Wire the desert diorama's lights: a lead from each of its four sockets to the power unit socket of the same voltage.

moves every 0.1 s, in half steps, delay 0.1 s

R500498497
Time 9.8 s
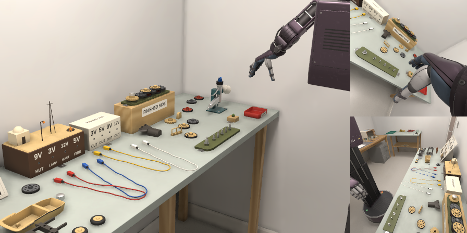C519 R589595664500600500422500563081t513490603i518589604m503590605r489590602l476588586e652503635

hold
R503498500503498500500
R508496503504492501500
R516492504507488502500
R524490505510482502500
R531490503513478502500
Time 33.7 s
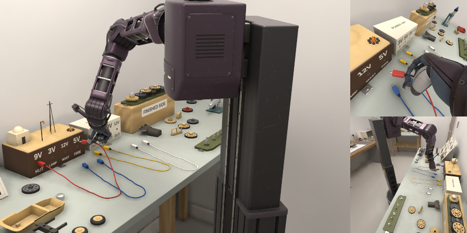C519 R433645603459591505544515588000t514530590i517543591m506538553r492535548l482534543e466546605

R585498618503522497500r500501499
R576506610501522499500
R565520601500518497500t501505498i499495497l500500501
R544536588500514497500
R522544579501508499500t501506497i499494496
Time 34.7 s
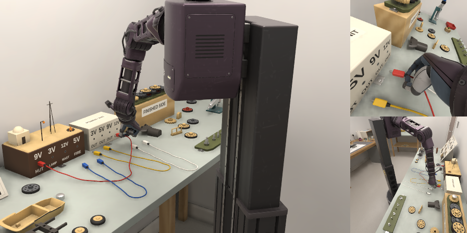C519 R452656643462592513561513578000t514530590i516543592m506538553r492536547l481535543e472550608

Rt501505498i501495497
hold
Rl501500501
hold
hold
R493498501501506504500
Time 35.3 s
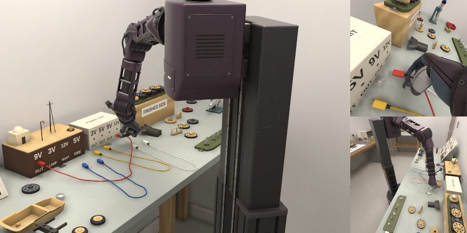C519 R452656643462592514561513578000t514530590i516543592m506538553r492536547l482535543e472550608

R484498507504510507500
R476498512506514511500
R472498514507512510500
R473500512506510509500
R477500511503504503500
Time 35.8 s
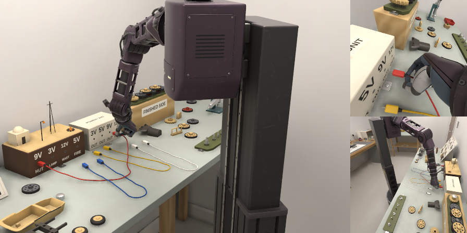C519 R446656647457588521567515573000t514530590i516543592m506538553r492536547l482535543e470552606

R481498510
R483496508
R480496508
R479498510t502506498i501493496
R477500508t503507497i502492495
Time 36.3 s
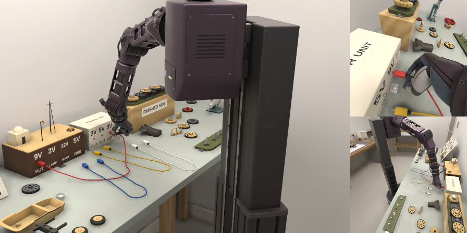C519 R443655649458588521567515573000t512530590i517543592m506538553r492536547l482535543e468554604

R480500508t503508497i501491495
Rt503509496i500490494
R483498505t504510495i502489494
hold
Rl500500499
hold
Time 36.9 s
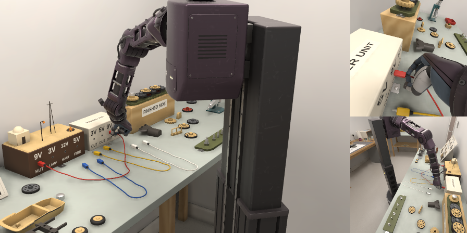C519 R443656649458588521567515573000t512530590i516543591m506538553r492536547l482535543e467555604

hold
R487498504t504509496i502491495r499500501l500500501
R492498500t503503498i500499498m500499504r500499503
R497498497t503496501i499508500m500500505r500498507l501498504
R500498494t503493501i499511500m500499505r500499505l501498506
R503498494t502492502i498511501
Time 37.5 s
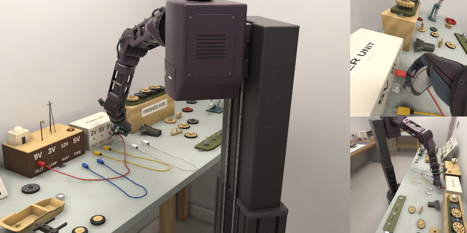C519 R442656649457588521567515573002t513529589i515550591m506537557r492534552l482533546e468554604

R503496494i499506501m500500502r500500502
R506488494i500502500m500500504
R509478492t500500499i500499500r500500502l500500501
R511460486t500501499
R512446475501498499500r500500501
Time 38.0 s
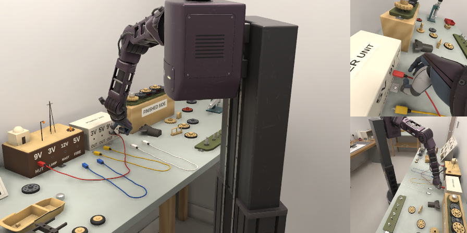C519 R444652647458588521567515573010t514523590i514555592m506537562r492534555l482533550e470550607

R506442452501494496500
R497450425503490492500
R486470397506484486500
R480492380507482485500
R479520381507482485500
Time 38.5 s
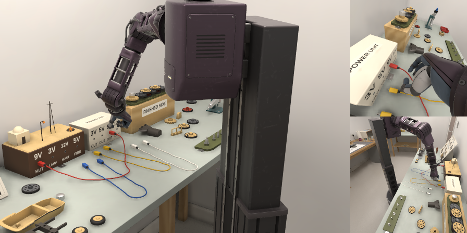C519 R443643629463590521561507579010t514523590i514555592m506537562r492534555l482533550e474543610

R482540398507484487500
R487548432506490492500
R493542459503494494500
R500526483
R502510493
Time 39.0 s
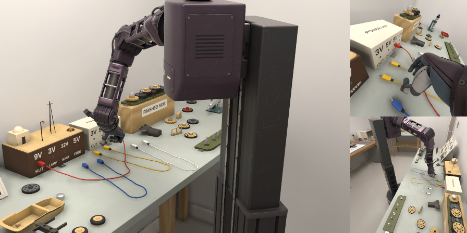C519 R441652613467592521554500584010t514523590i514555592m506537562r492534555l482533550e464553602

hold
hold
hold
R493510504
R483522511501502501500
R471540519
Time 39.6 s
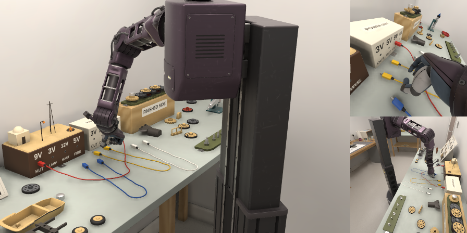C519 R439655615467592522555500584010t514523590i514555592m506537562r492534555l482533550e463555601

R464548524500504500500
R469550519
R481542512500502500500
R493532504
R500520500
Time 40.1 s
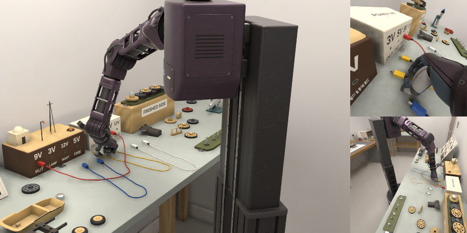C519 R433665619468592522556500583010t514523590i514555592m506537562r492534555l482533550e459564594

R501510499
hold
hold
Rt499501501i500501501
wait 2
Rt499504500i500496500
hold
Ri500495500
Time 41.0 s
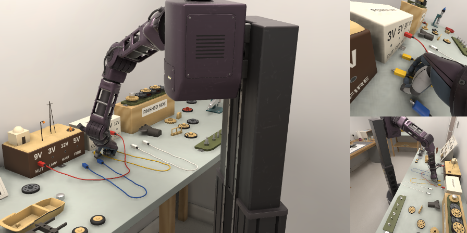C519 R433666619467592522556500583006t515526590i515552591m506537562r492534555l482533550e459565593

Rt499503501i500496501
Ri500496501
Rt499497500i500496500
Ri500495500
Ri500495500
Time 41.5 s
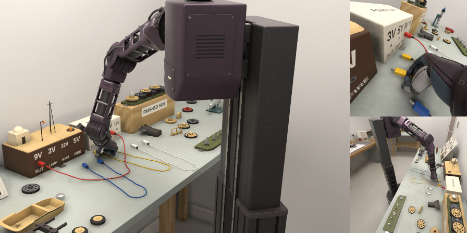C519 R433666619467592522556500583002t515527590i515547591m506537562r492534555l482533550e459565593

Ri500496500
Rt500503500i501498499
Rt500507498i501496497m500500498r500500498l500500498
Rt501510496i502493495m500500497
R500498497t500510496i501492495r500500498l501500498
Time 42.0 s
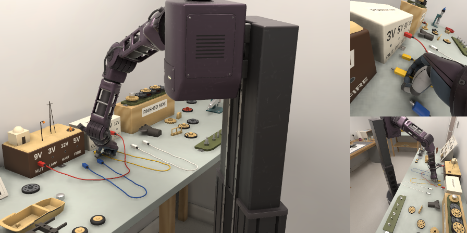C519 R433666618467592522556500583000t515528589i516543590m506537560r492534554l482533548e459565593

R501492499m500500497r500500498l501500498
R499480490t500507498i501494497r500500498
R493468473499502501500t501504499i500496499m500500497r500500498l500500498
R484456446497502503500i499497499r500500498l500500498
R471450416494504503500t501504499i499496498m500500497r500500498
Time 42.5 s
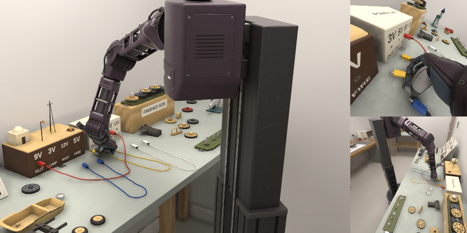C519 R432662616467592522557501582000t514529589i518543591m506537557r492534551l482533546e458561595

R462446392493504504500t501505499i500495498r500500498l500501498e477472494
R459444381490504504500t501506498i501494497m500500498r500500498e469476485
R461446382487504507500t501507497i500493496m500501498r500501498e465474481
R466456396486504508500t501509496i499492495l500501499e468478481
R468476422489504508500t502510496i498492495e469486477
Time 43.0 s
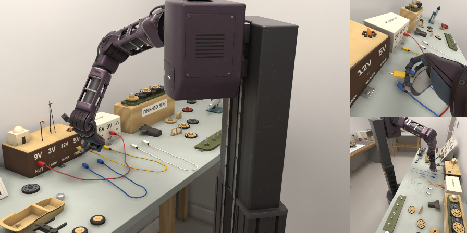C519 R423648587463592514559511580000t513529590i520542591m506538553r492535548l482534544e451555592

R469506454t503511495r499501499e476508473
R465528476499504501500t502507497i499493495e475522463
R461540485t502505498i501495497e477532456
R461536488i501494497e479530459
R469526488t502506498i500493496
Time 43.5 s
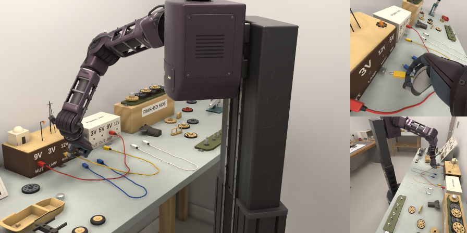C519 R415653580462592513561514578000t513529590i517543592m506538553r491536547l482535543e445559583

R483512491t502508497i501492495
R493504496500500500500t502505498i500494496
hold
hold
hold
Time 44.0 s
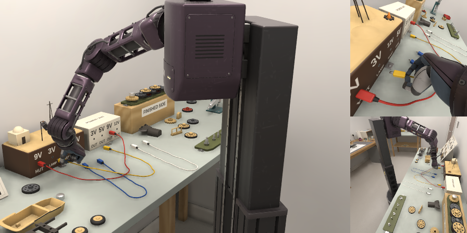C519 R411656579462592513561514578000t513529590i516543592m506538553r491536547l482535543e444561581

hold
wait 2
R497500503503506503500
R490500507506512506500
R480502511507518507500
R474500514506520509500
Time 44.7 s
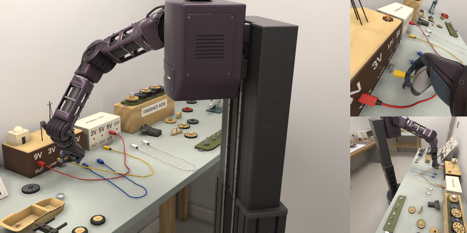C519 R409656581461590518566514574000t513529590i516543592m506538553r491536547l482535543e444562579

R477500514504514507500
R481500512
R483500511
R484498510
R483496508
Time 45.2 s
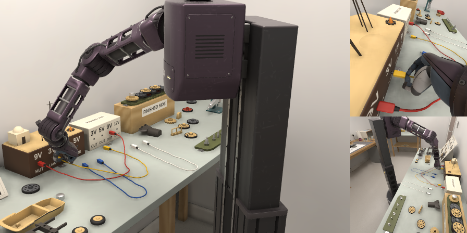C519 R404656584459589522570515570000t513529590i516543592m506538553r491536547l482535543e443564576

R479496510t502507498
R479498510t503507497i502492495
R479500510t503508497i502491495
Rt503509496i502490494
Rt503510495i502489493
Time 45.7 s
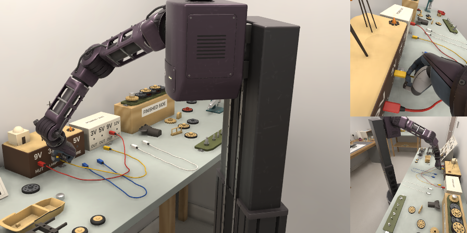C519 R402656585460589522570515570000t513530590i516544592m506538553r491536547l482535543e442565575

R486496508i503488493
Rr500501499
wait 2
R489496506t503508496i502490494r500500501
R493496504t503503498i501498497m500500502l500500502
R496496501t502496500i499507499m500500505r500499504l501498504
R500496500t502493501i499510499m499500507r500498504l500499504
